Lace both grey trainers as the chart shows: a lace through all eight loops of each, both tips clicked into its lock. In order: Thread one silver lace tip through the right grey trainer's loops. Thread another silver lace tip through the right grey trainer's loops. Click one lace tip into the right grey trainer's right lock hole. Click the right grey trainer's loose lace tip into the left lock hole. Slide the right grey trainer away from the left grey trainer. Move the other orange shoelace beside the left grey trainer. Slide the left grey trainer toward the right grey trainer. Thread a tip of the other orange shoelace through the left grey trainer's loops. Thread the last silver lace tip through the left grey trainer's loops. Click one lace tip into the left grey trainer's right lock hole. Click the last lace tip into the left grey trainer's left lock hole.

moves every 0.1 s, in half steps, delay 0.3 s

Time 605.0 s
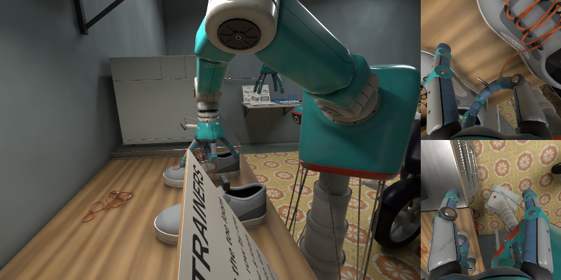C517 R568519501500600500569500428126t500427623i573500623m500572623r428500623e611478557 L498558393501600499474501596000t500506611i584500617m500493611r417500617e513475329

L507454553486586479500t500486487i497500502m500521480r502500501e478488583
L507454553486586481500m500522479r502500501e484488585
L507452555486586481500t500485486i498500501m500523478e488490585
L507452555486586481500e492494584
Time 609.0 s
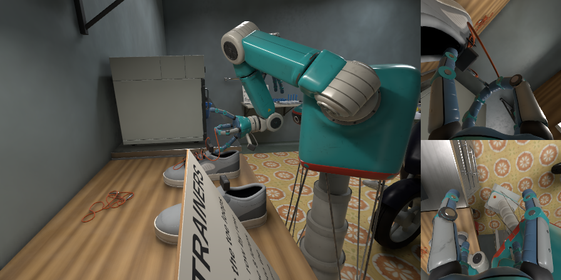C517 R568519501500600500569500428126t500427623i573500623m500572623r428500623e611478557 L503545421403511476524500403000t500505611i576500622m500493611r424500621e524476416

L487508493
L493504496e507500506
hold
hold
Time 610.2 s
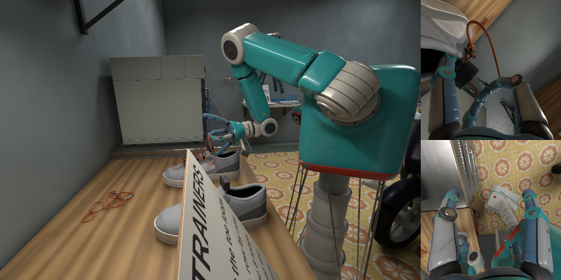C517 R568519501500600500569500428126t500427623i573500623m500572623r428500623e611478557 L497549418403511476524500403000t500505611i576500622m500493611r424500621e524477417

L500508500
L502508498
L504510499
hold
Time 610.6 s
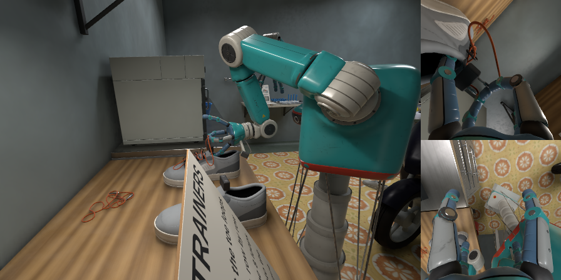C517 R568519500500600500569500428126t500427623i573500623m500572623r428500623e611478557 L497550418403510476524501403000t500505611i576500622m500493611r424500621e522479416

hold
hold
L502504498
L502498498
L502494498
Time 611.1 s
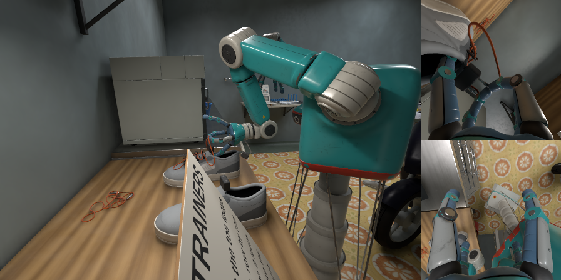C517 R568519501500600500569500428126t500427623i573500623m500572623r428500623e611478557 L497550418403510476524501403000t500505611i576500622m500493611r424500621e522479417

L502490498
L502492498
hold
hold
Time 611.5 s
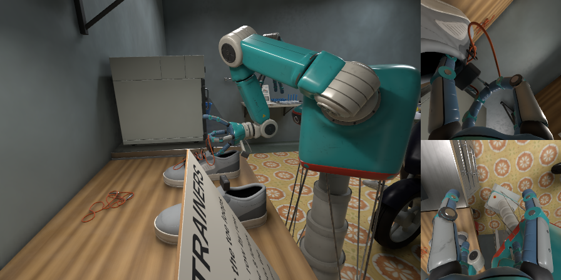C517 R568519501500600500569500428126t500427623i573500623m500572623r428500623e611478557 L497550418403511476524501403000t500505611i576500622m500493611r424500621e522478416

hold
hold
L500496500
hold
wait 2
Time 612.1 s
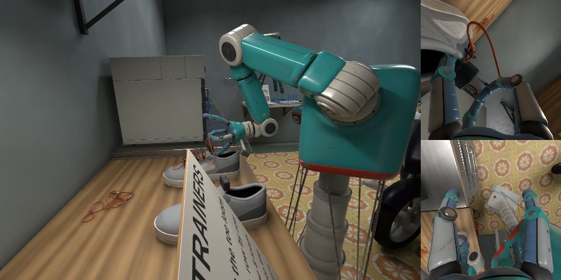C517 R567519501500600500569500428126t500427623i573500623m500572623r428500623e611478557 L497549418403511476524500403000t500505611i576500622m500493611r424500621e523478416

L502498498
L505500497
L504502499
L502504498
L500506498
L500508498
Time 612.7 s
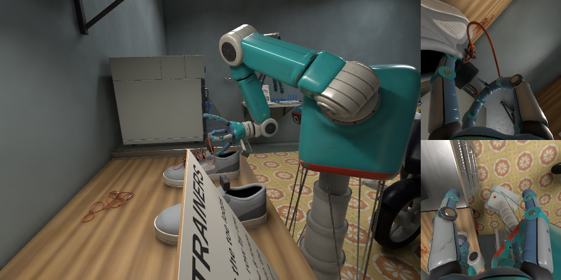C517 R568519501500600500569500428126t500427623i573500623m500572623r428500623e611478557 L498549418403511476524500403000t500505611i575500622m500493611r424500621e523478416

L502508498
L504508499
L504508501
hold
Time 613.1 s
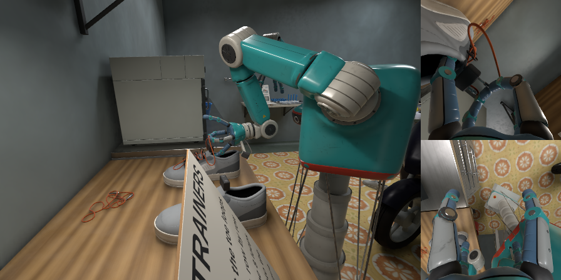C517 R568519501500600500569500428126t500427623i573500623m500572623r428500623e611478557 L497550417403510476524501403000t500505611i575500622m500493611r424500621e522479417

hold
hold
hold
hold
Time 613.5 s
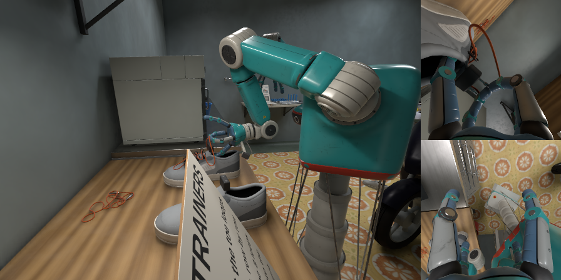C517 R568519500500600500569500428126t500427623i573500623m500572623r428500623e611478557 L498551418403510476524501403000t500505611i575500622m500493611r424500621e522480417

hold
hold
hold
hold
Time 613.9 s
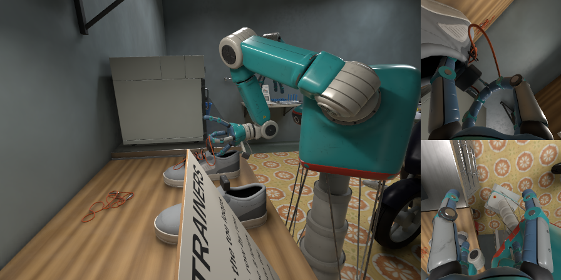C517 R568519500500600500569500428126t500427623i573500623m500572623r428500623e611478557 L498551418403510476524501403000t500505611i575500622m500493611r424500621e522480417

hold
L502500498
L502494498
L502492498
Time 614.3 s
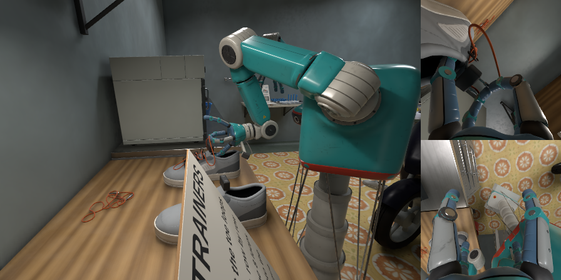C517 R568519501500600500569500428126t500427623i573500623m500572623r428500623e611478557 L498551418403510476524501403000t500505611i575500622m500493611r424500621e522480417

L502490498
hold
L500494500
hold
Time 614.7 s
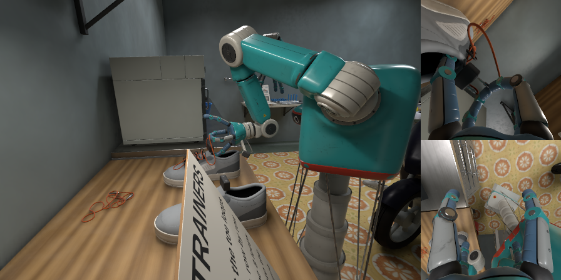C517 R568519501500600500569500428126t500427623i573500623m500572623r428500623e611478557 L498550418403511476524501403000t500505611i575500622m500493611r424500621e523478416

hold
hold
L498500500
L496502501
L498504502500502500500
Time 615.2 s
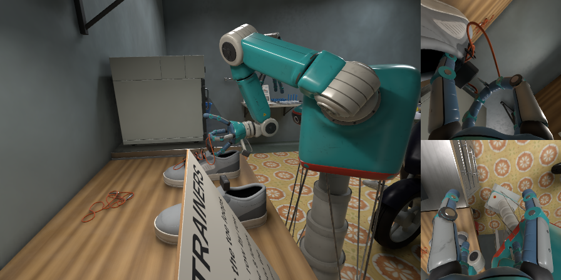C517 R568519501500600500569500428126t500427623i573500623m500572623r428500623e611478557 L498549418403511476524500403000t500505611i576500622m500493611r424500621e523478416

L500506500
L500508498
L500510500
L502510500
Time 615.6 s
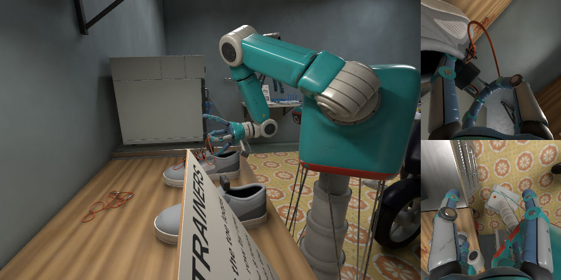C517 R568519501500600500569500428126t500427623i573500623m500572623r428500623e611478557 L497550418403510477523500403000t500505611i576500622m500493611r424500621e523478416

L504512499
L504512499498500498500
L502512500
L502512500
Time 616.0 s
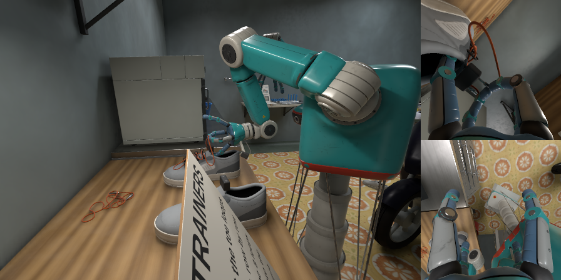C517 R568519500500600500569500428126t500427623i573500623m500572623r428500623e611478557 L497550418403509477523501403000t500505611i576500622m500493611r424500621e522479417

hold
hold
L502506500
L502502498
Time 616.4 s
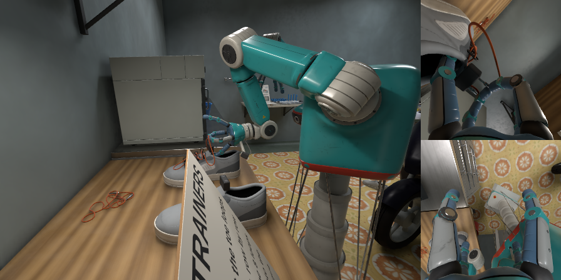C517 R568519500500600500569500428126t500427623i573500623m500572623r428500623e611478557 L497550418403509477524501403000t500505611i576500622m500493611r424500621e522479417

L502496498
L502492500
L502494500
hold
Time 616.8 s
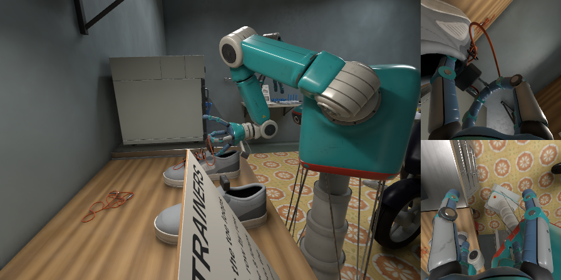C517 R568519501500600500569500428126t500427623i573500623m500572623r428500623e611478557 L497550418403510477523501403000t500505611i576500622m500493611r424500621e523479417

hold
L502496498
L503496497
L502500498
L502504498
L502506498
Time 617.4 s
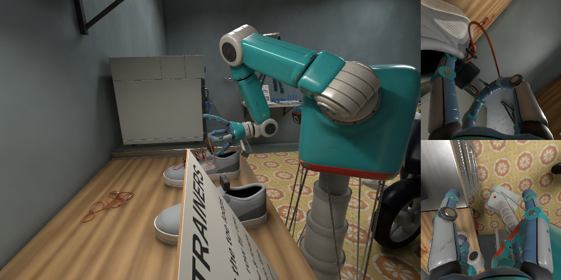C517 R568519501500600500569500428126t500427623i573500623m500572623r428500623e611478557 L497549418403511477523500403000t500505611i576500622m500493611r424500621e523478416

L502508498
L502508498
L504508499
hold
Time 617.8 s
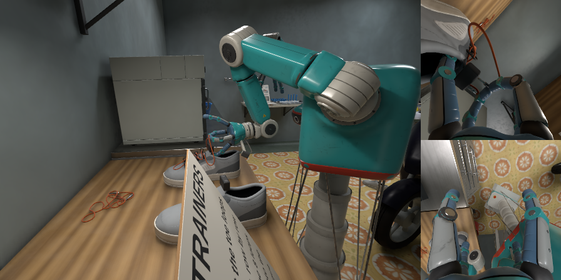C517 R568519501500600500569500428126t500427623i573500623m500572623r428500623e611478557 L498550418403510477523500403000t500505611i576500622m500493611r424500621e523479417

L502508500
hold
hold
L502502500
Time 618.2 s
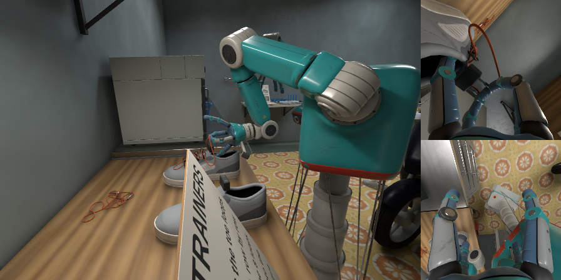C517 R568519501500600500569500428126t500427623i573500623m500572623r428500623e611478557 L498551418403510477524501403000t500505611i576500622m500493611r424500621e523480417

L502496500
L502492500
L502490498
L502492498
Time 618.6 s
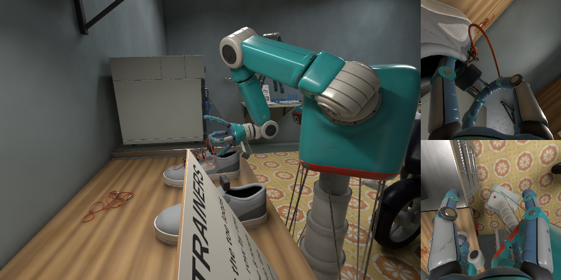C517 R568519500500600500569500428126t500427623i573500623m500572623r428500623e611478557 L498551418403510477524501403000t500505611i576500622m500493611r424500621e523479417

hold
L500496500
hold
hold
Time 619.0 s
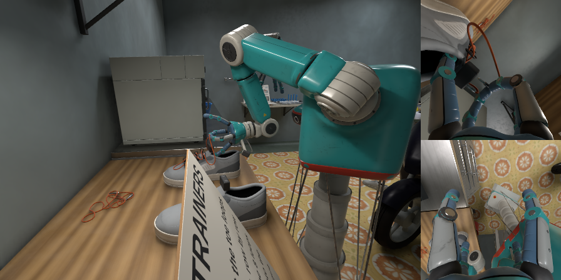C517 R568519501500600500569500428126t500427623i573500623m500572623r428500623e611478557 L498549418403511477523500403000t500505611i576500622m500493611r424500621e523478416

hold
L504500499
L505504497
L505508497
L502508498
L502508498
L500508498
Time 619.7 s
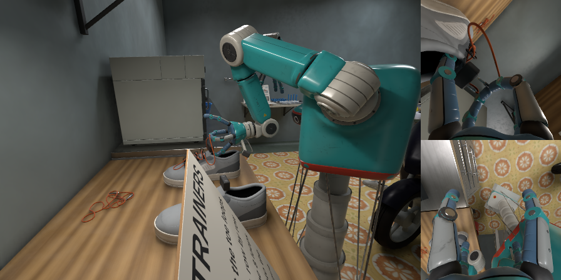C517 R568519501500600500569500428126t500427623i573500623m500572623r428500623e611478557 L498550418403511477523500403000t500505611i576500622m500493611r424500621e523478417

L502510498
L504512499
hold
hold
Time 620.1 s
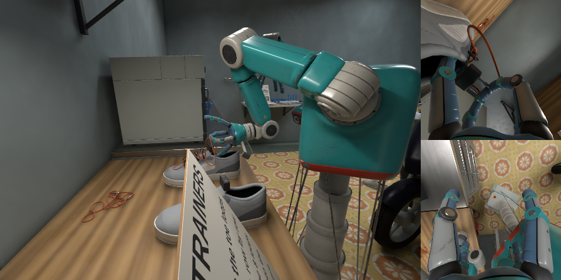C517 R568519501500600500569500428126t500427623i573500623m500572623r428500623e611478557 L498551418403510477523500403000t500505611i575500622m500493611r424500621e523480417

hold
hold
hold
hold
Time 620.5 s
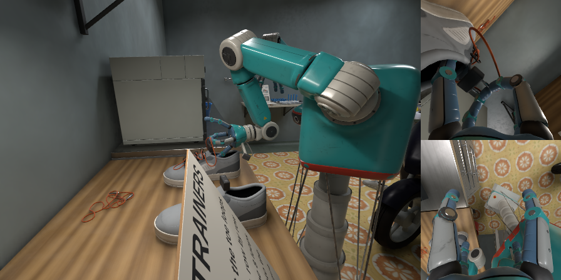C517 R568519501500600500569500428126t500427623i573500623m500572623r428500623e611478557 L498552418403510477523500403000t500505611i574500623m500493611r424500621e523481418

hold
hold
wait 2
L504506499
L504508499
